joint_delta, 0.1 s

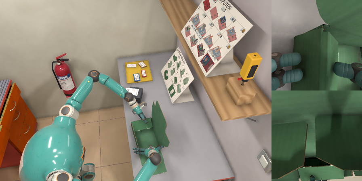R joints 98 46 -57 74 -68 65 38, 602 15 48, -5 71 -71, -100 -6 1, 126, tips 0 -97 129, 12 99 131, -12 104 128. L joints 129 85 -115 103 -60 24 -52, 616 224 54, 45 -50 -74, 8 -80 59, 40, tips 0 30 130, 12 -28 131, -12 -26 129. Torso joints 357. Base. Camera 489 -701 1404, 5 68 -73, 99 -13 -5

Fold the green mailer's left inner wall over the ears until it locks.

R498498499498497498493500t500503502i500501500m500499500 L500495497499497502503497t500499499i500500500m500502501 B500500500
